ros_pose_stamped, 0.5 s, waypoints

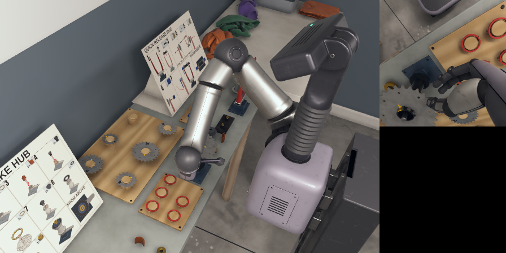R 322 -90 953, 16 -94 -31, 6 32 -94, 15, tips 13 25 105, 20 53 105, 5 53 105, -8 34 55. Base. Camera 67 703 1816, 26 -71 -66, -90 -42 10
pose: {position: {x: 0.3218, y: -0.0897, z: 0.9527}, orientation: {x: -0.023, y: 0.808, z: -0.582, w: 0.085}}
gripper: {position: 0.0154}
thumb: {thumb_x: 0.0125, thumb_y: 0.0251, thumb_z: 0.1047}
index: {index_x: 0.0199, index_y: 0.0531, index_z: 0.1054}
middle: {middle_x: 0.0052, middle_y: 0.0533, middle_z: 0.1054}
ring: {ring_x: -0.0085, ring_y: 0.0338, ring_z: 0.0554}
base: {forward: 0.0000, left: 0.0000, turn_left: 0.000}

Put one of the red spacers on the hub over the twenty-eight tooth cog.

pose: {position: {x: 0.3362, y: -0.1185, z: 1.0037}, orientation: {x: -0.064, y: 0.877, z: -0.470, w: 0.076}}
gripper: {position: 0.0165}
thumb: {thumb_x: 0.0130, thumb_y: 0.0244, thumb_z: 0.1040}
index: {index_x: 0.0197, index_y: 0.0523, index_z: 0.1054}
middle: {middle_x: 0.0048, middle_y: 0.0535, middle_z: 0.1057}
ring: {ring_x: -0.0085, ring_y: 0.0338, ring_z: 0.0547}
base: {forward: -0.0004, left: 0.0003, turn_left: 0.000}
